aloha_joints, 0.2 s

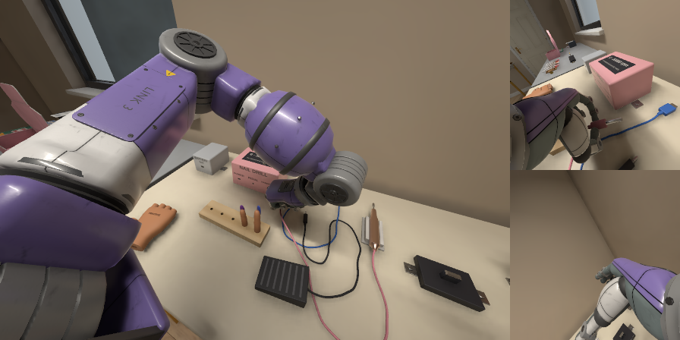R joints 128 68 -35 139 -103 88 -52, 434 -163 410, 53 73 -43, 81 -59 0, 96, tips 15 -12 123, 21 106 124, 4 106 125, -13 107 122. L joints 148 33 -127 118 -94 98 6, 475 221 47, 25 5 -97, 22 -97 1, 2, tips 17 -34 106, 24 -57 109, 6 -46 62, -10 -44 56. Torso joints 308. Base. Head 43 36. Camera 182 60 405, 59 55 -58, 68 -73 0
[2.587, 0.579, -2.218, 2.052, -1.646, 1.709, 0.107, 0.02, 0.017, -0.034, 0.106, 0.024, -0.057, 0.109, 0.006, -0.046, 0.062, -0.010, -0.044, 0.056, 2.229, 1.193, -0.604, 2.428, -1.789, 1.538, -0.912, 1.00, 0.015, -0.012, 0.123, 0.021, 0.106, 0.124, 0.004, 0.106, 0.125, -0.013, 0.107, 0.122, 0.308, 0.000, 0.000, 0.000, 0.748, 0.625]

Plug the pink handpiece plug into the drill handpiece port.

[2.596, 0.696, -2.263, 2.080, -1.681, 1.702, 0.028, 0.00, 0.019, -0.044, 0.101, 0.021, -0.046, 0.102, 0.006, -0.046, 0.062, -0.010, -0.044, 0.056, 2.231, 1.192, -0.605, 2.428, -1.790, 1.541, -0.911, 1.00, 0.015, -0.012, 0.123, 0.021, 0.106, 0.124, 0.004, 0.106, 0.125, -0.013, 0.107, 0.122, 0.308, 0.000, 0.000, 0.000, 0.748, 0.625]
